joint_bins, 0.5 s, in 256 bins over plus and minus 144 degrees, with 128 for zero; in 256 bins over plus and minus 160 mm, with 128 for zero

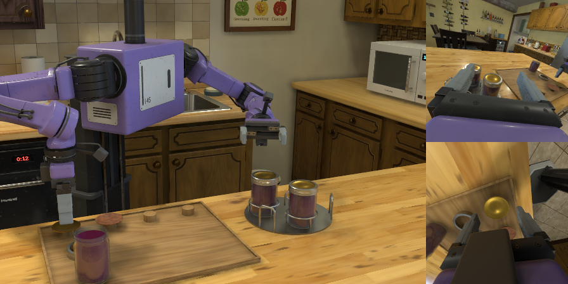R joints 95 143 79 138 48 106 -80, 191 -495 987, 1 0 -100, -67 74 0, 84. L joints 53 40 107 111 37 3 23, 507 -77 1097, 41 -91 0, -91 -41 0, 94. Torso joints 823. Camera 969 -1311 1471, -43 86 -28, 89 45 1

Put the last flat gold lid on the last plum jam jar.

128 128 128 128 128 128 127 227 128 128 128 128 128 128 128 255 128
